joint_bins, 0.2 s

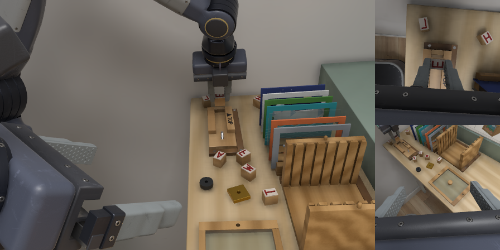R joints -24 -18 -16 125 17 38 126, 377 -138 269, 53 58 -62, 72 -69 -4, 110. L joints -12 35 -22 90 -32 56 99, 509 335 74, 1 32 -95, 100 -5 0, 23. Torso joints 458. Camera 451 -374 488, -3 82 -57, 100 -2 -8

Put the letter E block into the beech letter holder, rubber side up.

128 128 128 128 128 128 128 255 131 132 128 131 128 120 129 1 128
